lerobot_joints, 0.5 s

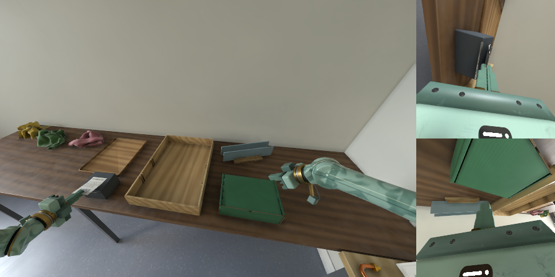R joints 70 54 -84 97 85 -43 10, 554 -205 182, 45 46 -77, -71 71 0, 0. L joints 40 79 -103 69 -77 -59 117, 402 633 101, 95 5 -31, 31 0 95, 0. Torso joints 380. Base. Head 8 37. Camera 139 14 671, 79 12 -60, 15 -99 0
{"right_j1.pos": 69.8, "right_j2.pos": 53.9, "right_j3.pos": -84.3, "right_j4.pos": 97.4, "right_j5.pos": 85.0, "right_j6.pos": -43.4, "right_j7.pos": 10.4, "right_grip.pos": 0, "left_j1.pos": 39.6, "left_j2.pos": 78.8, "left_j3.pos": -103.0, "left_j4.pos": 68.7, "left_j5.pos": -76.8, "left_j6.pos": -58.7, "left_j7.pos": 117.0, "left_grip.pos": 0, "t1.pos": 379.5, "forward.pos": 0.0, "left.pos": 0.0, "turn_left.pos": 0.0, "pan.pos": 8.5, "tilt.pos": 36.6}

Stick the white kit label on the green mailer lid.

{"right_j1.pos": 69.7, "right_j2.pos": 53.8, "right_j3.pos": -84.3, "right_j4.pos": 97.3, "right_j5.pos": 85.1, "right_j6.pos": -43.3, "right_j7.pos": 10.3, "right_grip.pos": 0, "left_j1.pos": 40.6, "left_j2.pos": 94.4, "left_j3.pos": -101.1, "left_j4.pos": 91.4, "left_j5.pos": -75.2, "left_j6.pos": -55.5, "left_j7.pos": 106.4, "left_grip.pos": 0, "t1.pos": 379.7, "forward.pos": -0.1, "left.pos": 0.0, "turn_left.pos": 0.0, "pan.pos": 8.5, "tilt.pos": 36.6}
